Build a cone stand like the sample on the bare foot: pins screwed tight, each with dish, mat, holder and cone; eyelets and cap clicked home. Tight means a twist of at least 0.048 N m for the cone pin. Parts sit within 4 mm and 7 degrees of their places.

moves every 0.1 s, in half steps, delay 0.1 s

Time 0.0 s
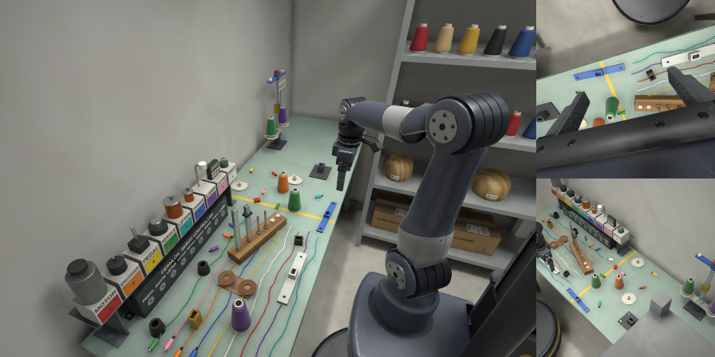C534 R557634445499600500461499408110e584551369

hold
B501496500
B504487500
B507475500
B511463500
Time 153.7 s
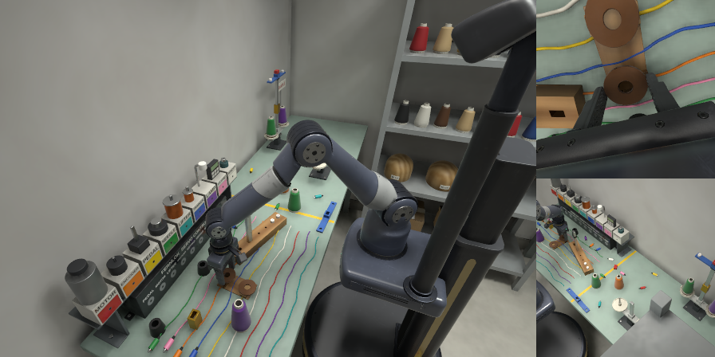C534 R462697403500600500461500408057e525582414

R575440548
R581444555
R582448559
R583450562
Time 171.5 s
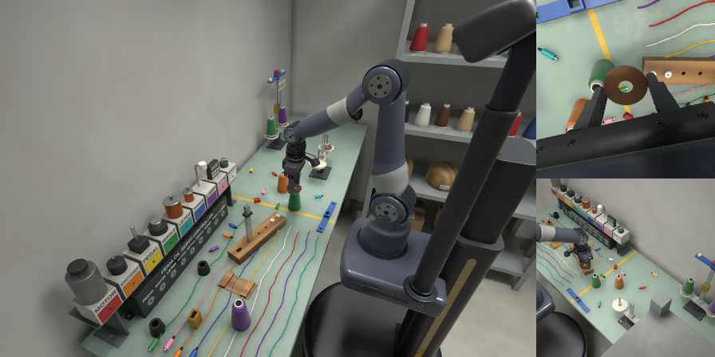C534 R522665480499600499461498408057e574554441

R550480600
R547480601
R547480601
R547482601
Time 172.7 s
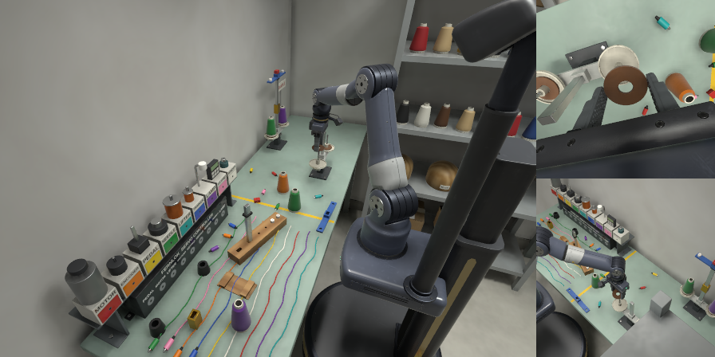C534 R551657542499600499461499408057e577563470

hold
R499500497
hold
hold
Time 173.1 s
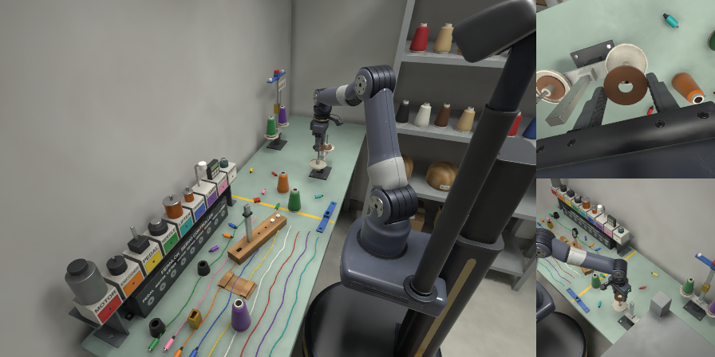C534 R552658544500600500461500408057e577564471

R501498498
hold
R500498496
hold
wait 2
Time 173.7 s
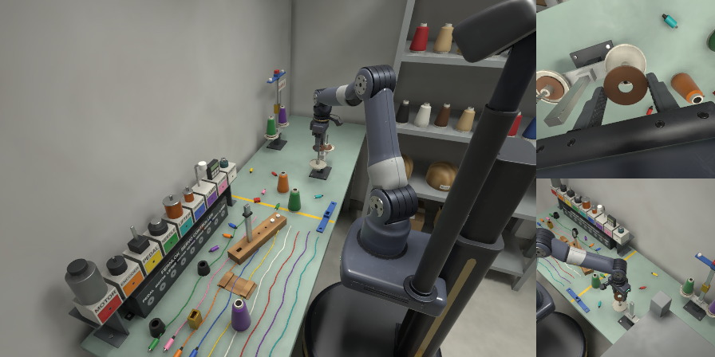C534 R552658543500600500461500408057e577564471

R501532498
R503562499
R502568501
R500552500
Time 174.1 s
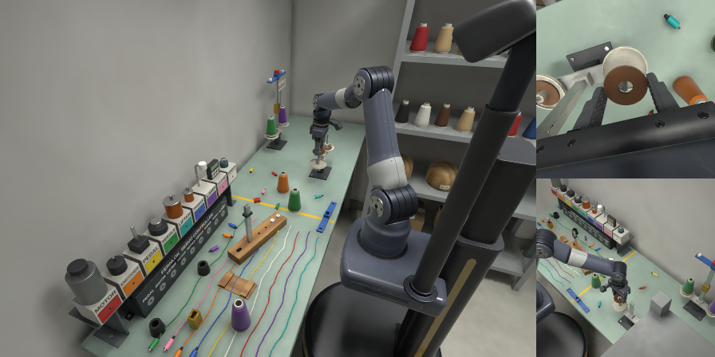C534 R552665543500600500461500408057e576566474

R501530498
R501510498
hold
hold
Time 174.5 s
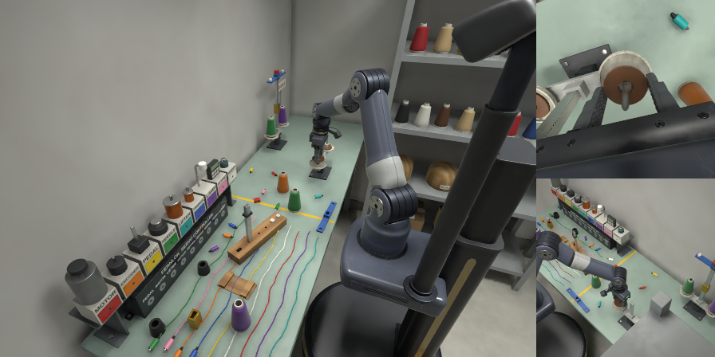C534 R552673543500600500461500408057e575568477

R500500500
R500502500
R500504500
R501508498
R501510498
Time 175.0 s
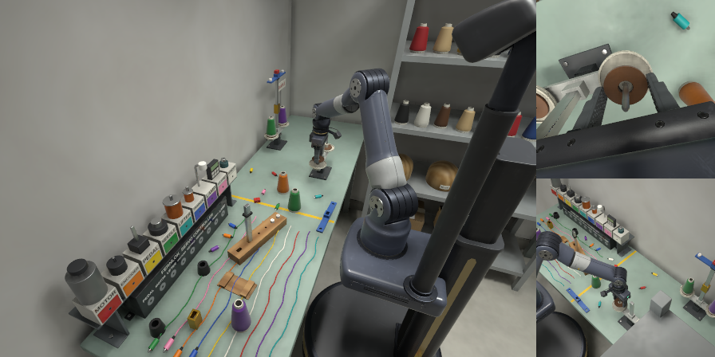C534 R552674544500600500461500408057e575568477

R501510498
R500508500
R500508500
R500508500
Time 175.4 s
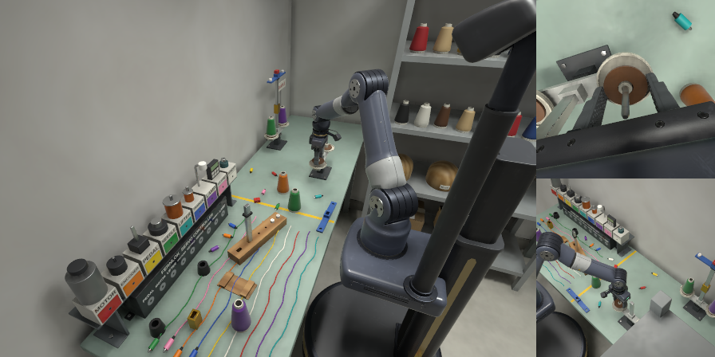C534 R552676544500600500461500408057e575569478

R501508498
R501508498
R501508498
hold
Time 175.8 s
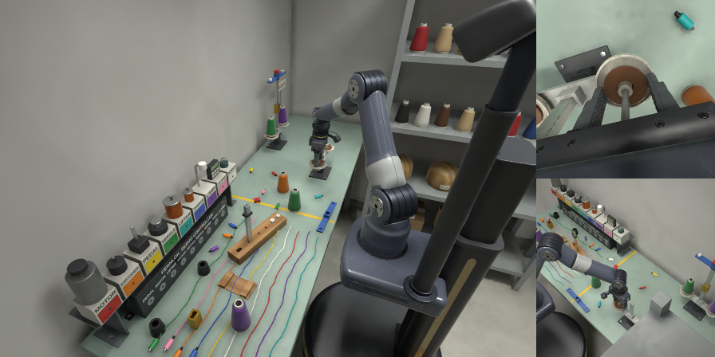C534 R552678544500600500461500408057e575570479

hold
R500500500
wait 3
R501498498500500500512
hold
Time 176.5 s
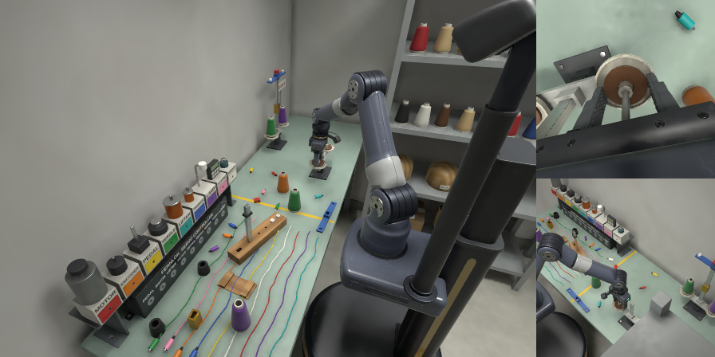C534 R552678544500600500461500408057e574570479

hold
hold
hold
hold
R501480498
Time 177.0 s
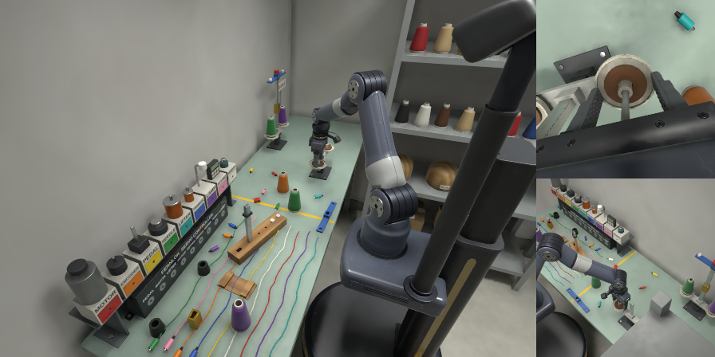C534 R552678544500600500461500408069e574570479

R499456497
R493430491499498502500
R487412479497496501500
R476408464497494501500
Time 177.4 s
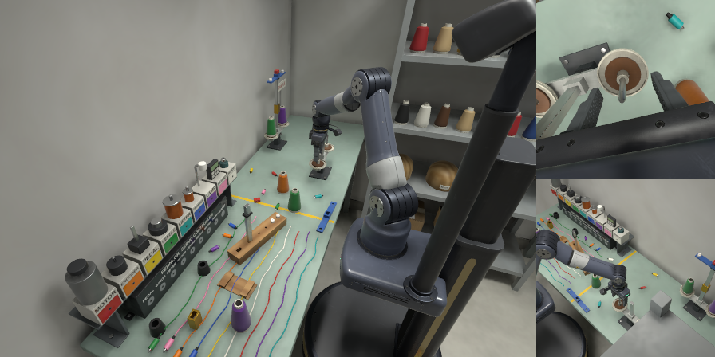C534 R551667542499600500462499407069e576567475

R466412451497492501500
R454428438497488503500
R447442429496486505500
R442456420496484505500
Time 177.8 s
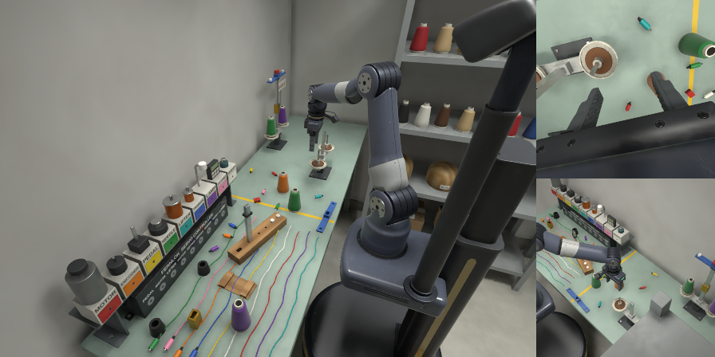C534 R541648529497600497471496404069e577559459

R440466415494484504500
R438476414494484504500
R434482413493484506500
R434490413495482507500
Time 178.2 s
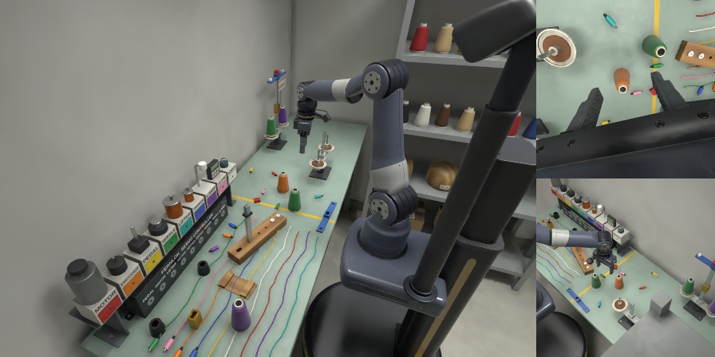C534 R529643512495600494481493402069e576556451

R435494411495482507489
R435500411495484507500
R434502413495484507500
R434506413494482509500
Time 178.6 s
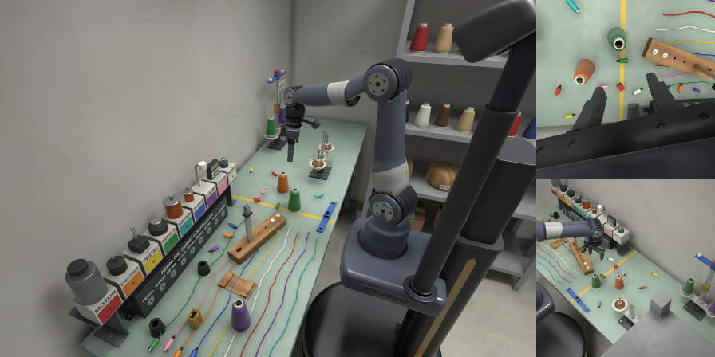C534 R513642490491599489496489401058e575554443

R435508411494482509500
R436510413495484507500
R436512413495484507500
R435514415494482509500
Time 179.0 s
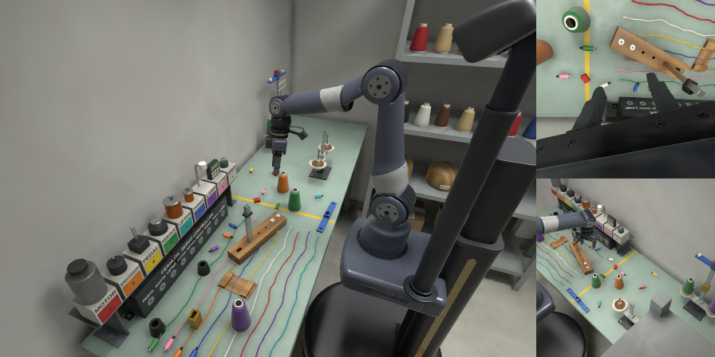C534 R501644473489598485508486401058e573554440

R434516413496482509500
R434518413496484509500
R434518413496484509500
R434520413496482509500
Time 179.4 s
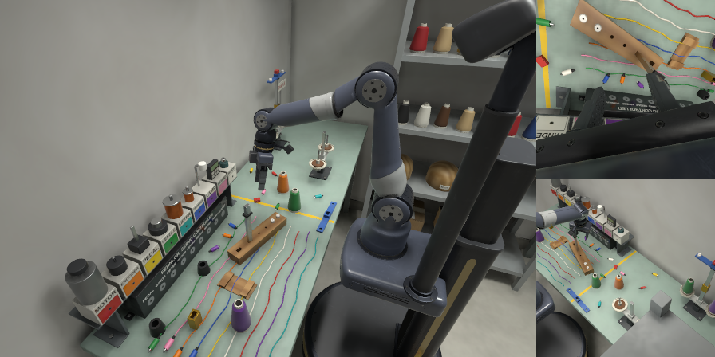C534 R484648451485597480523484404058e565556437

R435520415496482509500
R435522415496484509500
R437524416496484509500
R436524413496484509500
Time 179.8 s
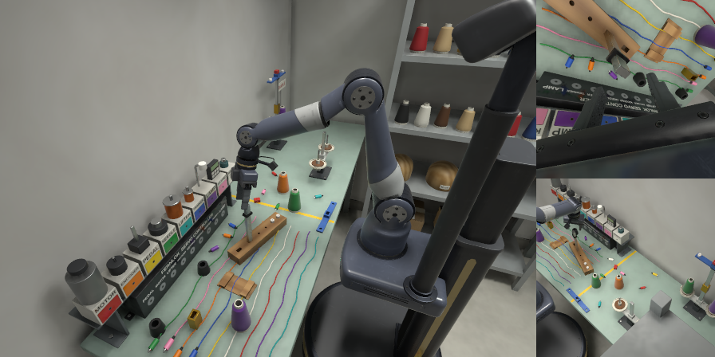C534 R472652435482596476535484408058e558558434

R438524419496484509500
R437526416498484510500
R438528419498484510500
R437528416498484510500
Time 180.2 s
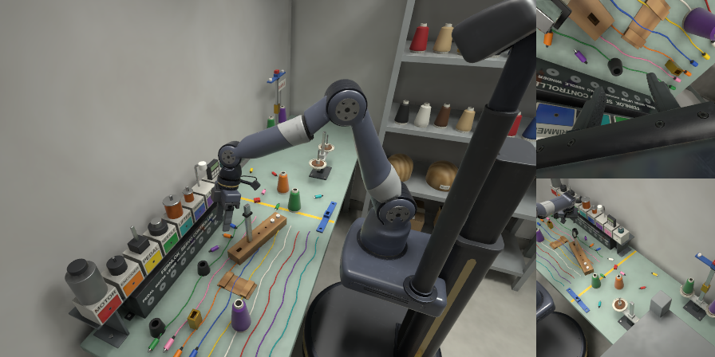C534 R456659414479594472548485414058e544565428

R437530416498484510500
R437532416497484512500
R440532419497484512500
R440532419498484510500
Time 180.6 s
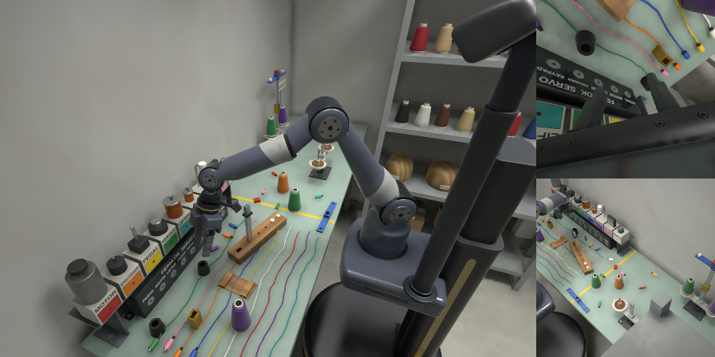C534 R442666395476592468560488421058e532574421

R441534422498484510500
R441538422497484512500
R440540419497484512500
R441544422497486512500
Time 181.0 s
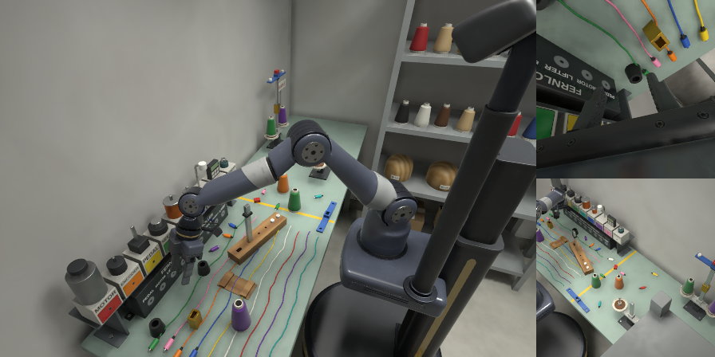C534 R429675377474589464570492429058e520588413

R445546428499486513500
R449552434500486511500
R457554446498488510500
R473548465499490508500
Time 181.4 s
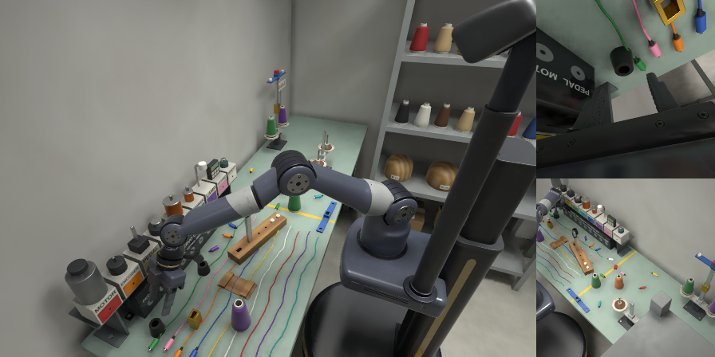C534 R418686362471587461577497437058e512605405

R487534484500494506500
R497514497
hold
R501496503
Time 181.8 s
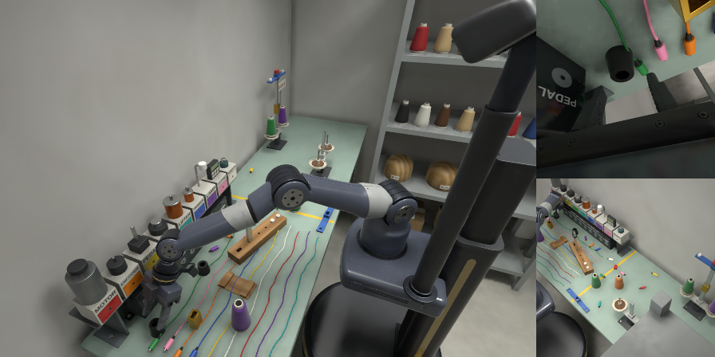C534 R416692360470587460579499439058e510610404

hold
R501502503
R501520503
R501540503
R502546501
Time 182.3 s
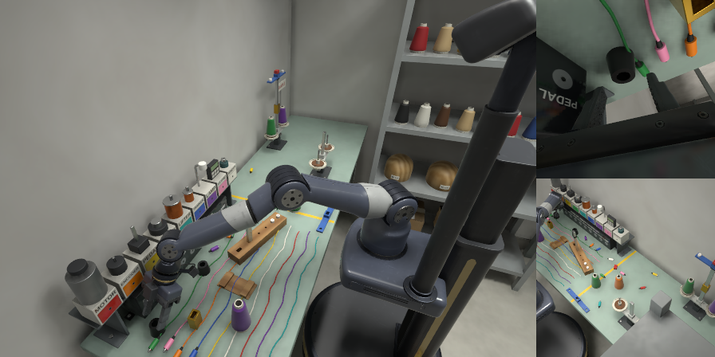C534 R416693360470586460579499439058e510611404

R502534501
R504518502
hold
hold
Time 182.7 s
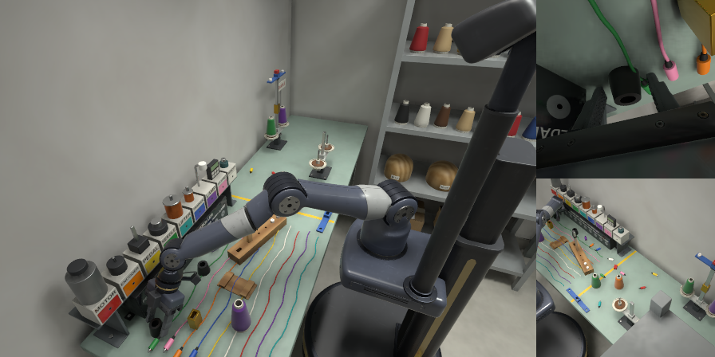C534 R416701360470586460579499438058e508615404

R502498501500500500460
R502498501500500500460
R502498501500500500460
R502496501499500502460
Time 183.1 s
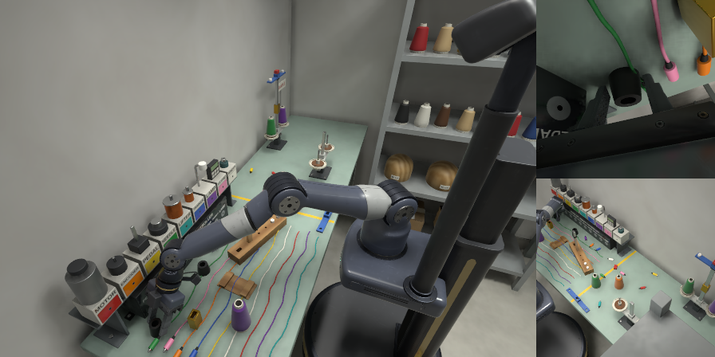C534 R416701360470587460579499438040e508615404

R502496501499500502490
R502496501500500500490
R502498501500500500490
hold
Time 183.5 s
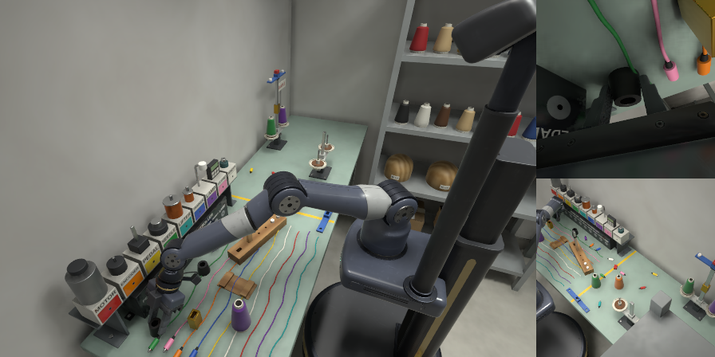C534 R416701360469586460579499438039e508615404

hold
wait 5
R504496502
hold
hold
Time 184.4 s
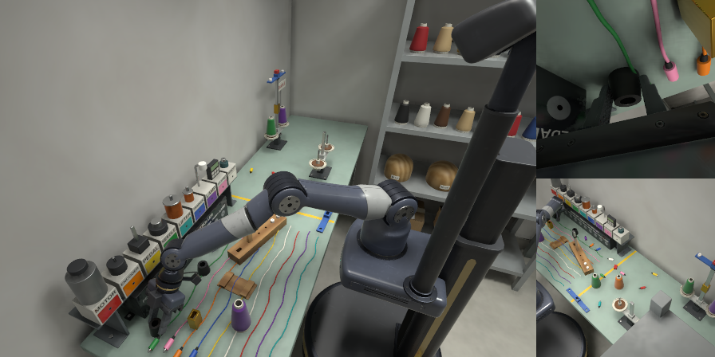C534 R416701360469586460579499438039e508615404

hold
R506478507
R513456516
R524436536
R539426553500502500500
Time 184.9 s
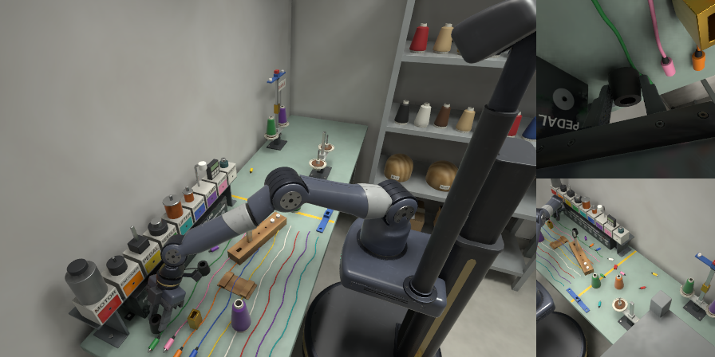C534 R417697362469586460579499438039e510610405

R547424565500504500500
R551426571501506498500
R551434575501506498500
R554434578500508500500
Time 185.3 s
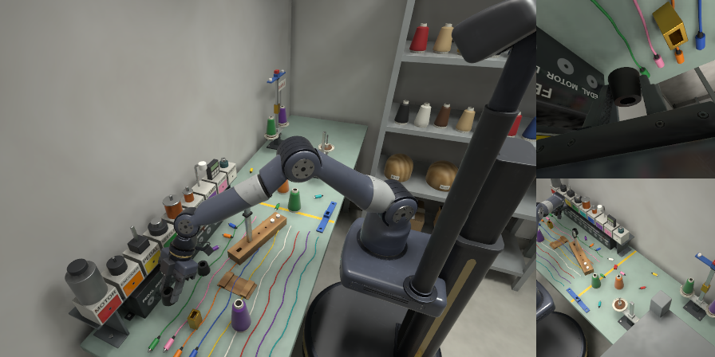C534 R426681375468586461577499436039e518591412

R556436579500510500500
R556442579501510498500
R557444582501512498500
R557444582501512498500
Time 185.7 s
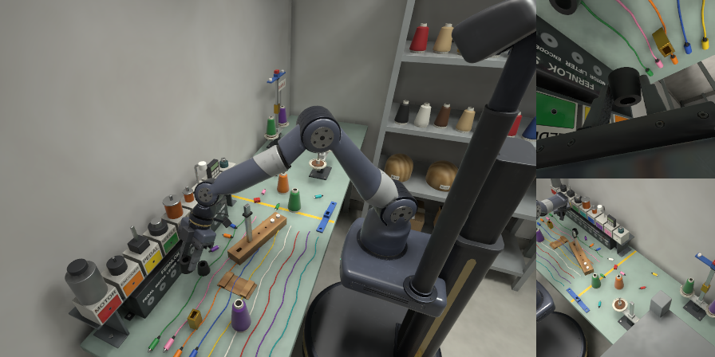C534 R438668392465586463572500431039e531575421

R557446582500512500500
R558450584500512500500
R560450587500512500500
R558452586501512498500
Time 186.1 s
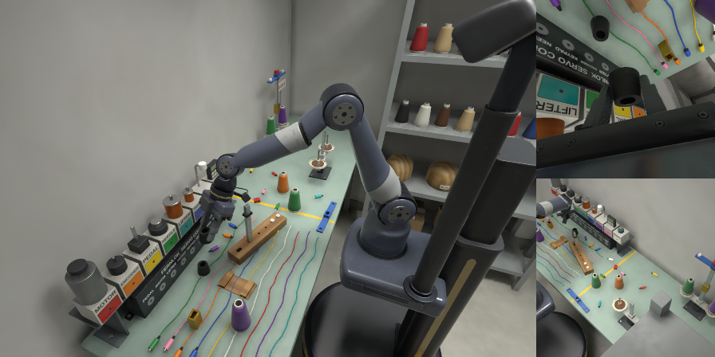C534 R452655412461586467565499424039e549562429

R558456586501512498500
R561456588500512500500
R560458587500512500500
R561460590501512498500
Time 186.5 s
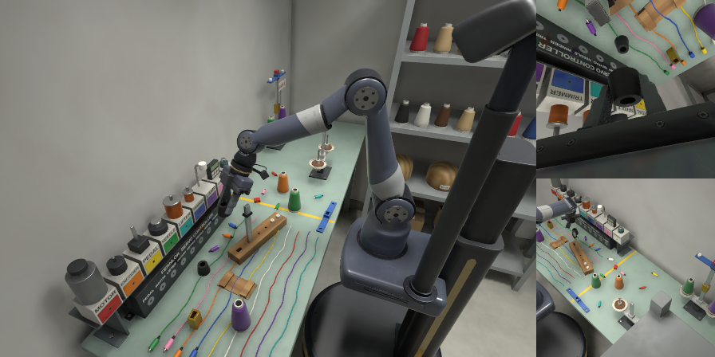C534 R465646431459586470558499418039e564556433

R561464588501512498500
R561464590500512500500
R562466592500514500500
R562468592501514498500
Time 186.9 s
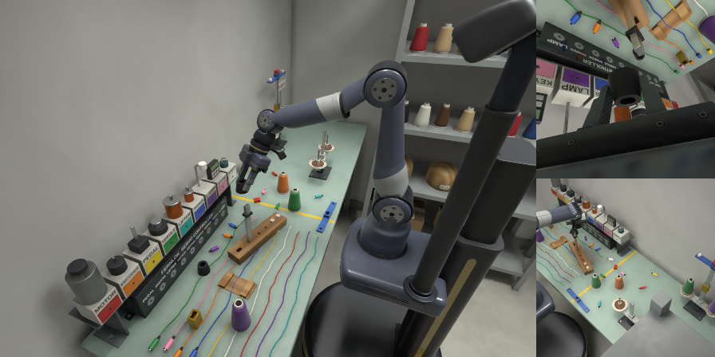C534 R476639447456586473551499414039e573553434

R561470590501512498500
R562472592501512498500
R563474595502512501500
R563476595502512501500
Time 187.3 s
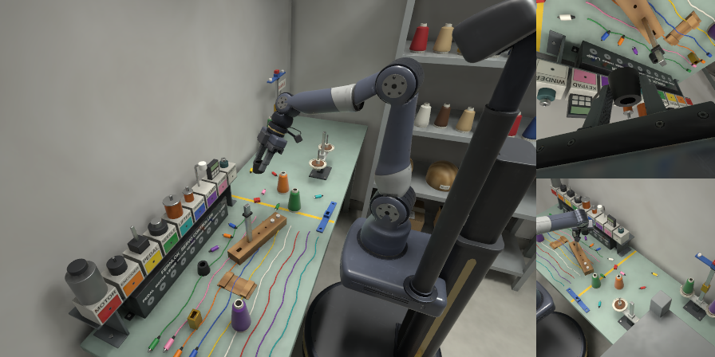C534 R489632467454586477543499410039e580552435

R561480594501512498500
R563482595501512498500
R563484595500514500500
R565484596500514500500
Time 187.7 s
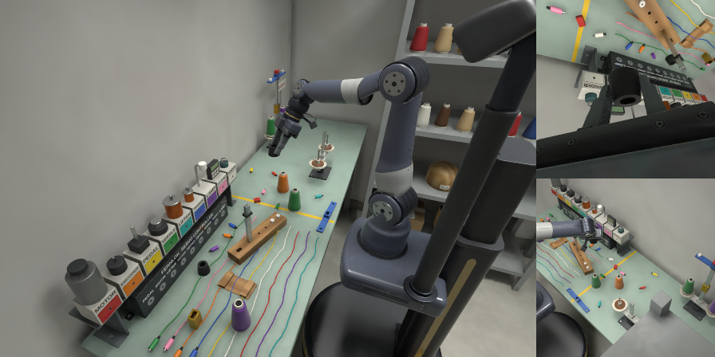C534 R505627490452586483533499406039e584552438

R563488595501512498500
R563492595501512498500
R565494596500512500500
R564496593500512500500
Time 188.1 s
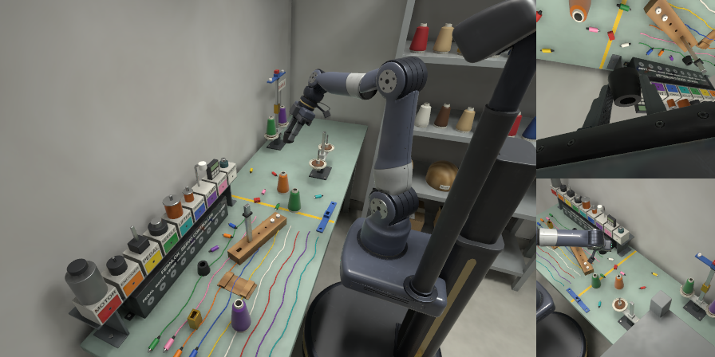C534 R518625510451586487524499403039e583553446

R564500593501512498500
R565504596501514498500
R562506592502512501500
R562508592502512501500
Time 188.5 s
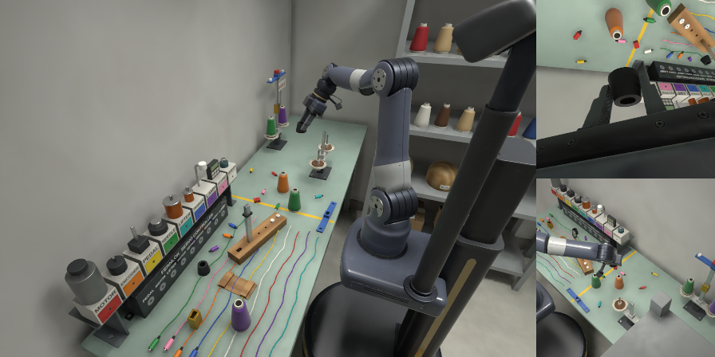C534 R531625528450586491516499401039e584556455

R562514590500512500500
R562518590500514500500
R561522588500514500500
R561526588501512498500
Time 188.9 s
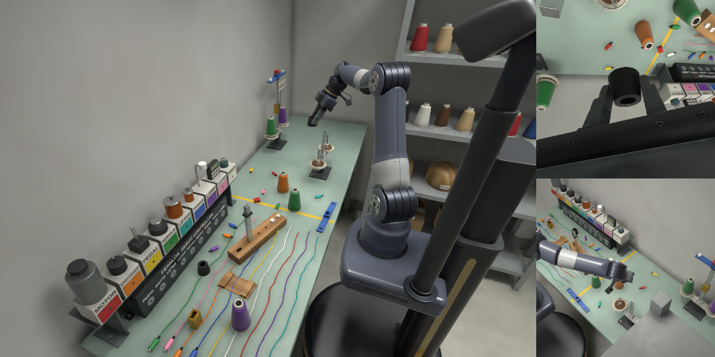C534 R544628549449586496507499400039e586562469

R562534590503512499500
R558540584502512501500
R555550581500512500500
R551558575500512500500
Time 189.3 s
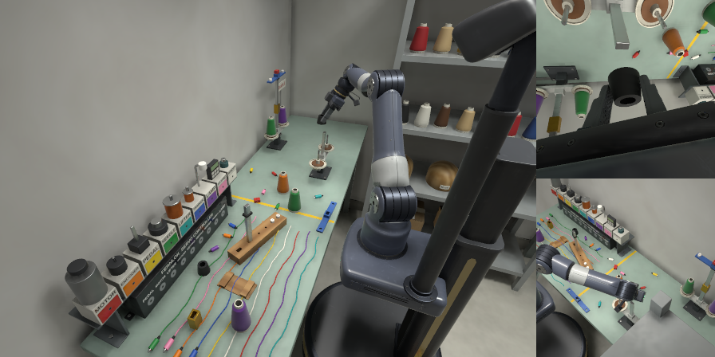C534 R558635568449586500498499400039e590572484

R544568561502512501500
R533570546503512499500
R519558527501510498500
R506538511
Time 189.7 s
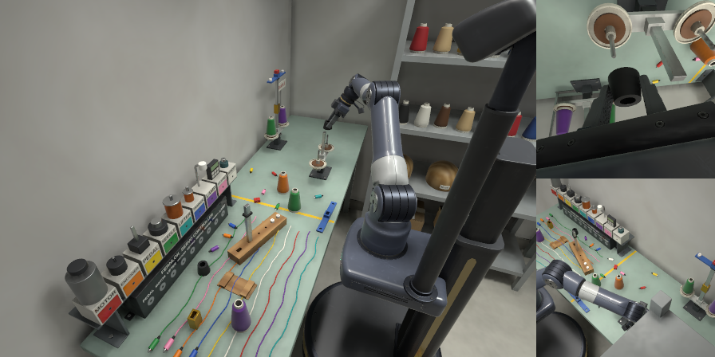C534 R567650582449586505489499401039e594584496

R502520501500502500500
hold
hold
hold
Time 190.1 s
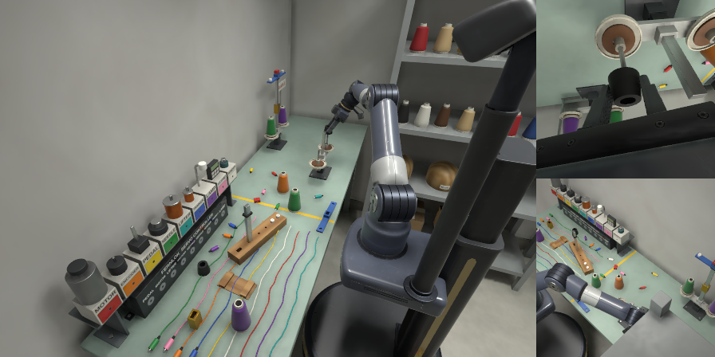C534 R568655584450586506487499401039e595586498

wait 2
R499498497
R498500495
hold
R499498497
hold
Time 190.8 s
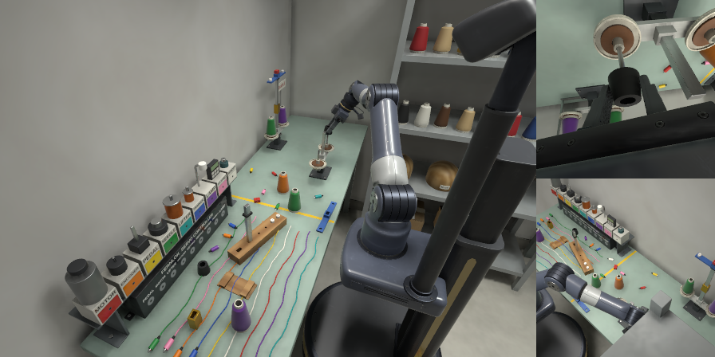C534 R568655583450586506487499401039e595585498

hold
R499530497
R502560496
R501568498
R501552498
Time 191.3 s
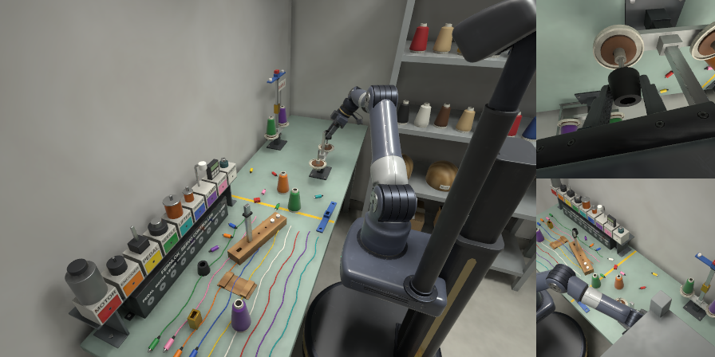C534 R568664583450586506487499401039e595587499

R499530497
hold
hold
hold
R501498498
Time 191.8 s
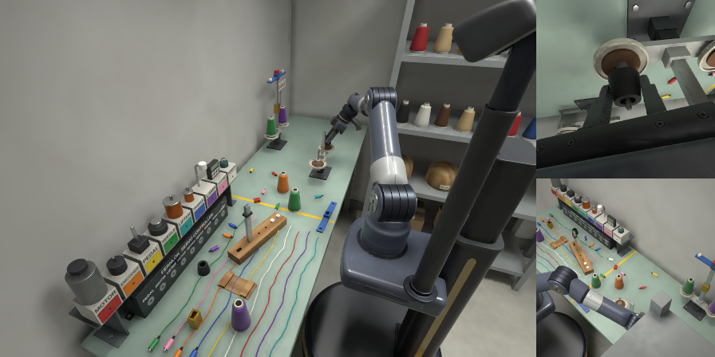C534 R568669583450586506487499401039e595589501

hold
R501500498
R501502498
R501506498
R501508498
R499508497
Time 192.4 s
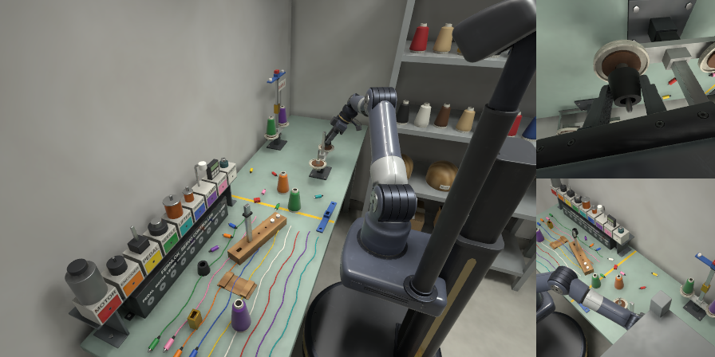C534 R568670583450586506487499401039e595589501

R499510497
R499512497
R501498498500500500500
R499498497
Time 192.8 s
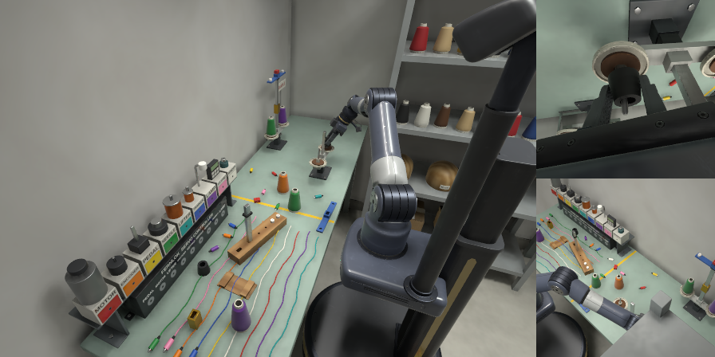C534 R568672583450586507487500401039e595590501

hold
hold
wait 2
R499492497
R499484497
